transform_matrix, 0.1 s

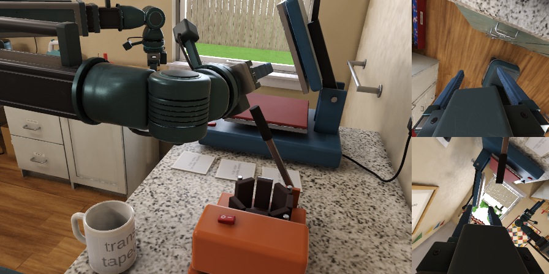R 779 37 309, 18 98 -9, -86 11 -50, 36. L 394 469 91, 0 0 -100, 41 -91 0, 80. Camera 851 -502 454, -24 86 -44, 96 29 4
right matrix: 0.484 -0.855 0.183 0.779 -0.167 0.115 0.979 0.037 -0.859 -0.505 -0.087 0.309; gripper: 0.036
left matrix: 0.914 0.406 -0.005 0.394 0.406 -0.914 0.001 0.469 -0.004 -0.003 -1.000 0.091; gripper: 0.080

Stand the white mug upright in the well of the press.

right matrix: 0.505 -0.843 0.185 0.770 -0.206 0.091 0.974 0.028 -0.838 -0.530 -0.128 0.300
left matrix: 0.914 0.406 -0.005 0.394 0.406 -0.914 0.001 0.469 -0.004 -0.002 -1.000 0.092
